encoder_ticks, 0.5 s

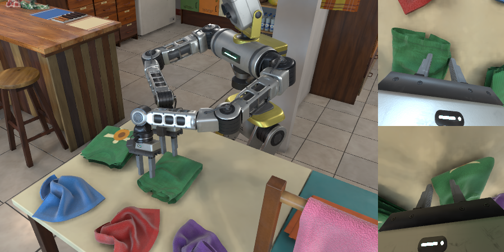R joints 78 8 -91 83 -103 68 -129, 450 90 878, 9 29 -95, -43 88 23, 42. L joints 76 15 -83 61 -122 94 70, 575 152 878, 13 31 -94, 43 -87 -23, 42. Torso joints 414. Base. Camera 901 957 1659, -44 -70 -56, -85 53 1
2932,2135,1009,2987,881,2822,582,42,2908,2218,1109,2745,660,3119,2845,42,414,0,0,2048

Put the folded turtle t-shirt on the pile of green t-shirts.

2916,2132,999,2976,868,2806,577,42,2893,2213,1102,2731,653,3099,2844,42,414,0,0,2048
